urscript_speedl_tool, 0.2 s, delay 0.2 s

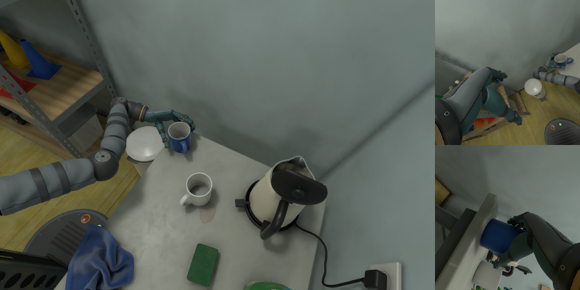R -96 652 456, 64 38 -67, 72 1 69, 96, tips 15 -10 124, 21 103 125, 4 105 126, -12 104 122, -27 99 105. L -456 206 386, 0 100 0, -44 0 -90, 96, tips 15 12 123, 21 -106 124, 4 -106 125, -13 -107 122, -28 -104 102. Camera 707, 6 84 55, 100 -7 0

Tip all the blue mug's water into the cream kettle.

speedl(in_tool([-0.008, 0.002, -0.079, 0.00, 0.00, 0.00]), a=5) # right
rq_move(0) # right
set_thumb([0.000, 0.000, 0.000]) # right
set_index([0.000, 0.000, 0.000]) # right
set_middle([0.000, 0.000, 0.000]) # right
set_ring([0.000, 0.000, 0.000]) # right
set_little([0.000, 0.000, 0.000]) # right
speedl(in_tool([0.000, 0.000, 0.000, 0.00, 0.00, 0.00]), a=5) # left
rq_move(0) # left
set_thumb([0.000, 0.000, 0.000]) # left
set_index([0.000, 0.000, 0.000]) # left
set_middle([0.000, 0.000, 0.000]) # left
set_ring([0.000, 0.000, 0.000]) # left
set_little([0.000, 0.000, 0.000]) # left
